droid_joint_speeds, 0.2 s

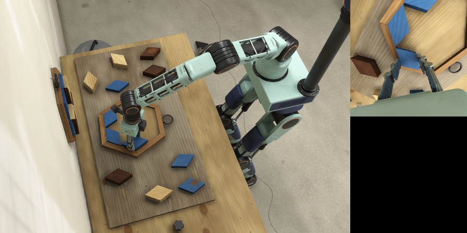R joints -24 60 -25 67 25 59 32, 647 122 67, -1 0 -100, -57 -82 0, 54. Torso joints 394. Base. Camera 753 865 1509, -18 -48 -86, -96 27 5

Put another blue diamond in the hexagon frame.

[0.00, 0.06, 0.02, -0.03, 0.01, -0.03, 0.01, 0.68, 0.000, 0.000, 0.000, 0.00]
